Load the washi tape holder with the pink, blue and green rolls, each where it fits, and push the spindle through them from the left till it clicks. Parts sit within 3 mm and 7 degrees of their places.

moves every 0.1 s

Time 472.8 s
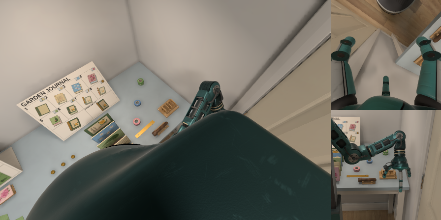C563 R562676322500600500428500569147t500416653i573542653m427542653e517632278

Rt500501500i499499500m501499500
Rt500503500i495497501m505497501
Rt500506502i484490505m515491505
Rt500507502i484490505m516491505
Rt500507502i483490504m514492503
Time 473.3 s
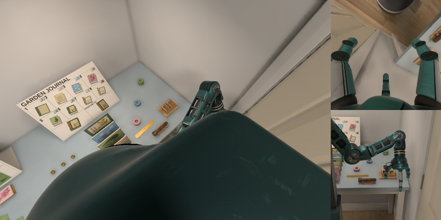C563 R562676322500600500428500569129t500421654i561535656m439535656e517632278

Ri483490502
Rt500504500i483490501m505497500
Rt500504500i483490500m505497499
Rt500505500i484490499m505497499
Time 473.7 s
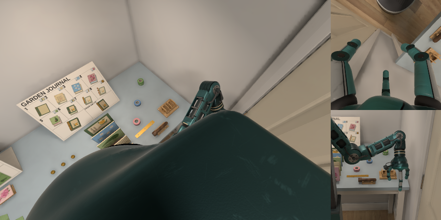C563 R562676322500600500428500569103t500428655i541524658m448530657e517632278

Rt500506500i484491498m505497499
Rt500507500i484491497m505497499
Rt500508499i484491495m505497498
Rt500509498i485491494m505497498
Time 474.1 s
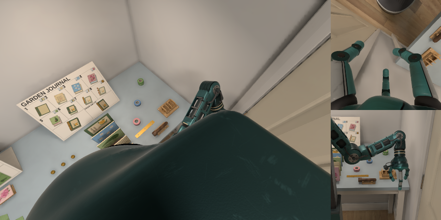C563 R562676322500600500428500569077t500436655i522513655m455526655e517632278

Rt500509498i485491493m505497498
Rt500507499i486492493m505497498 B505500500
Rt500504499i486492491 B518500500
Ri487492491 B534500501
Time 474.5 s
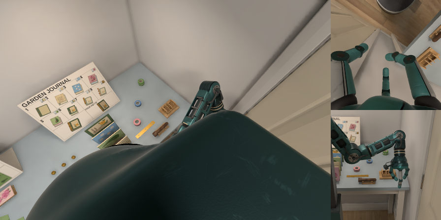C563 R561676323500600501428499569053t500445653i504503647m461523653e515632280

Ri487493490 B544500501
Ri488493489 B544500501
Ri489493488 B536500501
Ri489494488 B521500500
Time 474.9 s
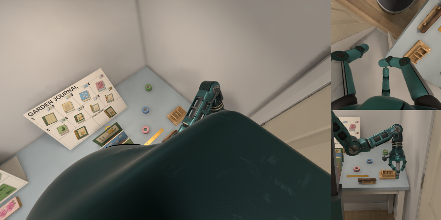C563 R563676321500600500428501569056t500446652i491495636m461522653e518632278

Ri492495489
Ri495497491
Ri497498493
Ri498499494
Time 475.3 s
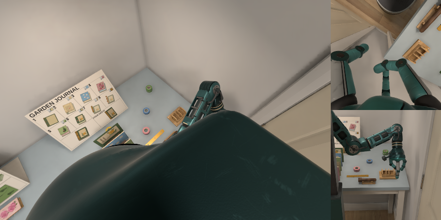C563 R561676323500600500428500569063t500446652i482489622m461522653e515632280

Ri499499494
Rt500501500i499500495
Rt500504499i500500495
Rt500503499i500500495
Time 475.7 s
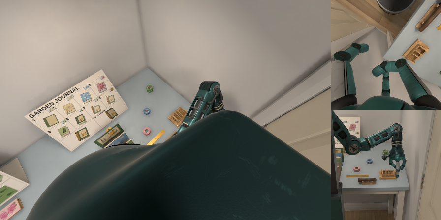C563 R563676321500600500428500569064t500447652i480489616m461522653e518632277

Rt500501499i500500495
Rt500500499i500500495
R494501507501497500500t500500499i500500495
R485502517502492499500t500501499i500500495
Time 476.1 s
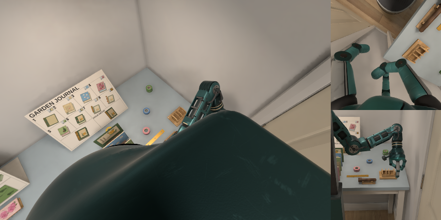C563 R561676323500600501427499568062t500449651i480489609m461522653e516632278

R476503525504488498500t500501499i500500495
R470504532505484498500t500502499i501500495
R466504536506481498500t500502499i501500495
R464504537507481498500t500502499i501501495
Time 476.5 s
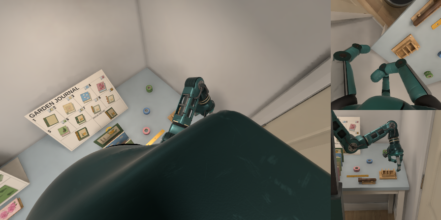C563 R549677337502600508413498549060t500451650i481489603m461522653e510633280

R463504536507481498500t500502499i501500496
R463504536507481498500t500502499
R464503536508481498500t500503498
R464502536508481498500
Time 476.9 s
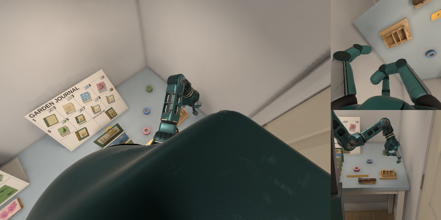C563 R533679353502598519402498521058t500454648i481489599m461522653e503633282

R463502535508480498500t500503498
R462501535508480498500t500503498
R462501534508481498500
R462501534509481498500t500502499
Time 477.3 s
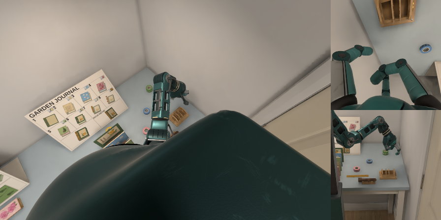C563 R516680369498596529400500491055t500458646i481489599m461522653e497632285

R461500533509481498500
R461499533509481498500
R461499533509480498500
R461499532509480498500t500499501
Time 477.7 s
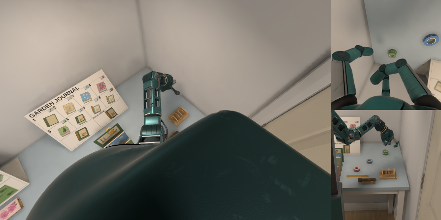C563 R498680384491591539407507463055t500459645i481489599m461522653e492629289

R460497531509480498500
R460496530510480498500
R465496526509483499500
R473497520507487499500
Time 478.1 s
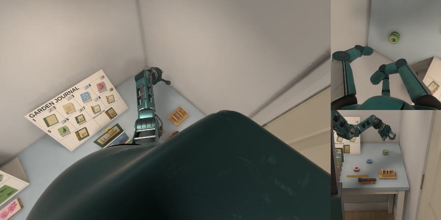C563 R483679396482587546420515441055t500458646i481489599m461522653e488625294

R483497512505491499500
R493498505
hold
hold
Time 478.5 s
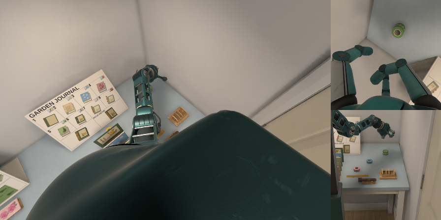C563 R476678400478584549427519434055t500458646i481489599m461522653e487623296

hold
hold
R501502500
R501508500e501507500
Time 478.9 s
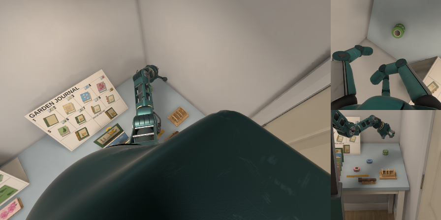C563 R476678400478584549427519434055t500458646i481489599m461522653e487623296

R500515500e500516500
R500522500e500521500
R499526500e500520501
R500524500e500519501
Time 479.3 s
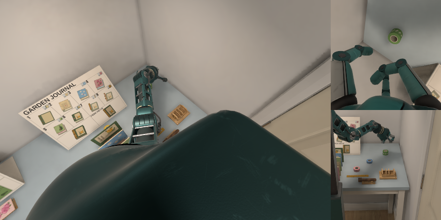C563 R476680400478584549427519434055t500458646i481489599m461522653e487622296

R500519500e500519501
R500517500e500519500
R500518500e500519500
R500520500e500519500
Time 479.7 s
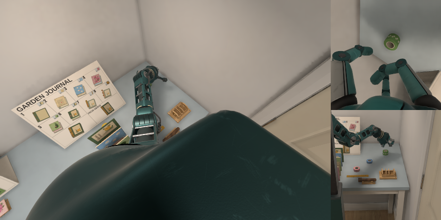C563 R476679400478584549427519434055t500458646i481489599m461522653e487622296

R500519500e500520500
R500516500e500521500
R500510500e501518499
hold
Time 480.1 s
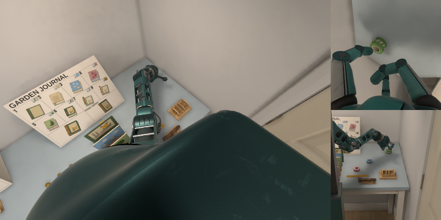C563 R476677400478584549427519434055t500458646i481489599m461522653e487623296

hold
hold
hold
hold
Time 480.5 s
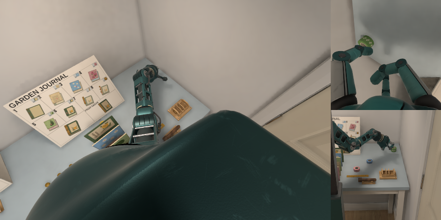C563 R476678400478584549427519434055t500458646i481489599m461522653e487623296

R493500490498503498500
R486500479496506496500
R480499469495509495500
R477498463494511494500
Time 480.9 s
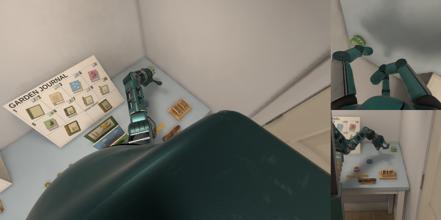C563 R471677392486587546423520440055t500458646i481489599m461522653e482627291

R476497461494511493500
R479497462494510493500
R484498469495508495500
R488499478497506497500
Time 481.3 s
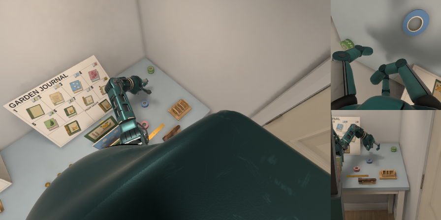C563 R463676376500591541416523450055t500458646i481489599m461522653e476630284

R494499489498503498500
hold
R500500500
hold
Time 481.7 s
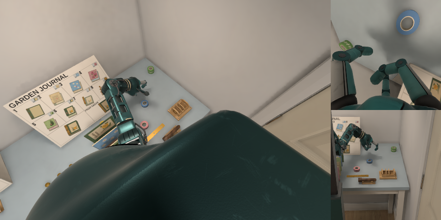C563 R462676373503592539416523452055t500458646i481489599m461522653e474630283

B501500499
B504500490
B509500474
R500501501 B515499456
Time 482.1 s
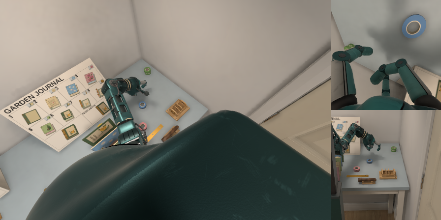C563 R462676373503592539416523452055t500458646i481489599m461522653e474630284

B520499444
R501502502 B522499439
B522499440
B519499446
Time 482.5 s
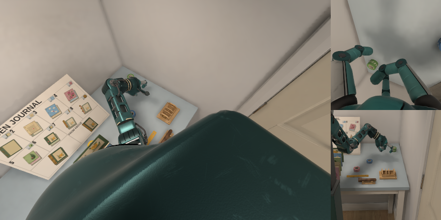C563 R462676373503592539416523452055t500458646i481489599m461522653e475630281

B514499459
R500499499 B508500477
hold
R499498498
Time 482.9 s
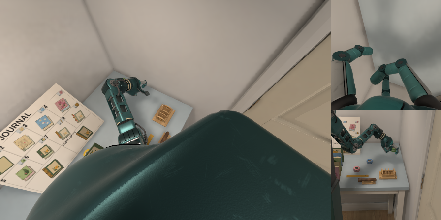C563 R462676373503592539416523452055t500458646i481489599m461522653e475630283

hold
hold
R500501501
hold
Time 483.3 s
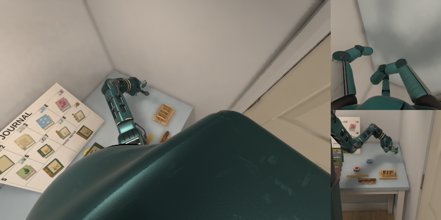C563 R462676373503592539416523452055t500458646i481489599m461522653e474630283

hold
hold
R489497505502498502500
R477494512504495504500
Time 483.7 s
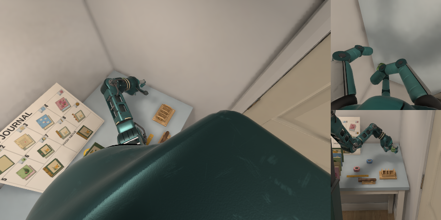C563 R458675375500591541416523450055t500458646i481489599m461522653e474629284

R467491517505492505500
R462491520506491506500
R461495520507490508500
R466502517507490508500
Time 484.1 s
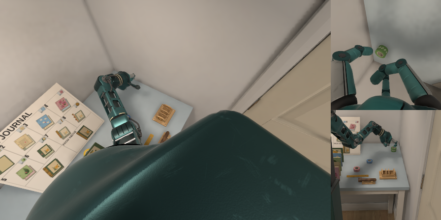C563 R444672382488587547421520442055t500458646i481489599m461522653e469625287

R480511509505493506500
R493517503
R500513500
hold
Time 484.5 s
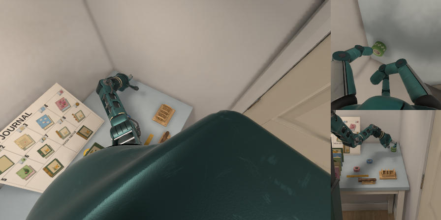C563 R438678385480584550424519438055t500458646i481489599m461522653e468624288

hold
R495492503500496500500
R491483508499493500500
R495477517500491500500
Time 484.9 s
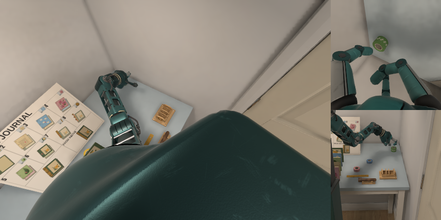C563 R436673388477585548428518433055t500458646i481489599m461522653e468623290

R501476523500490500500
R505481522500492500500
R506487516500495500500
R503494508
